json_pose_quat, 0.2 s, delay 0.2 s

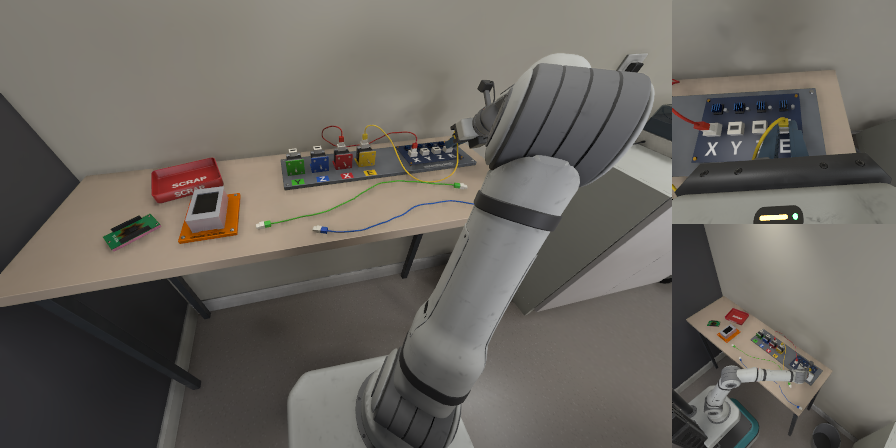R 619 -335 51, 67 4 -74, 7 -100 0, 13. Base. Head -10 45. Camera 4 135 399, 70 -13 -71, -18 -98 0
{"arm": {"position": [0.619, -0.335, 0.051], "rotation": [0.010, -0.933, -0.033, -0.358], "gripper": 0.013}, "base": [0.000, 0.000, 0.000], "head": [-0.183, 0.785]}

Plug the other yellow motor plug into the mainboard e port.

{"arm": {"position": [0.618, -0.335, 0.049], "rotation": [0.011, -0.934, -0.033, -0.354], "gripper": 0.023}}
